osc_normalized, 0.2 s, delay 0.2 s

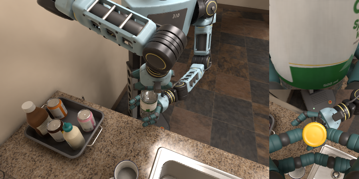R 389 -208 1236, -39 14 -91, 34 94 0, 23, tips 19 -19 109, 19 20 109, -19 5 102, -19 -5 102. L 386 -247 1088, 17 -99 0, -99 -17 0, 79, tips 19 48 131, 19 -48 131, -19 -48 131, -19 48 131. Camera 696 -393 1608, -62 25 -74, 38 93 0

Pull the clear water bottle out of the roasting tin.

[0.000, 0.000, 0.000, 0.000, 0.000, 0.000, 0.85, 0.000, 0.000, 0.000, 0.000, 0.000, 0.000, 0.000, 0.000, 0.000, 0.000, 0.000, 0.000, 0.000, 0.000, 0.000, 0.000, 0.000, 0.000, -0.22, 0.000, -0.016, 0.000, 0.000, 0.019, 0.000, 0.000, 0.019, 0.000, 0.000, -0.019, 0.000]
